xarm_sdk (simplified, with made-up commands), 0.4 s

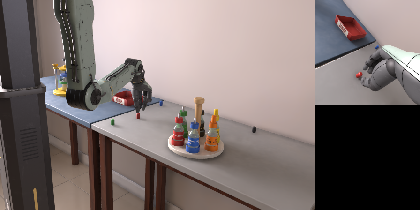R 485 262 60, 0 -1 -100, 82 57 -1, 24, tips 19 35 148, 31 78 150, 8 77 150, -13 49 80. Base. Camera -277 -937 561, 56 77 -32, 82 -58 4
arm.set_servo_cartesian([484.8, 262.5, 60.2, -179.6, 0.5, 124.4])
arm.set_gripper_position(174)
arm.move_thumb(19.5, 34.8, 148.2)
arm.move_index(30.8, 77.6, 150.0)
arm.move_middle(8.0, 77.3, 149.5)
arm.move_ring(-13.3, 48.6, 79.9)
base.move(0.0, 0.0, 0.0)

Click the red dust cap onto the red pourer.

arm.set_servo_cartesian([482.6, 273.1, 53.1, -179.9, 0.1, 124.5])
arm.set_gripper_position(172)
arm.move_thumb(19.6, 34.7, 148.2)
arm.move_index(30.8, 77.1, 150.0)
arm.move_ring(-13.3, 48.6, 80.0)
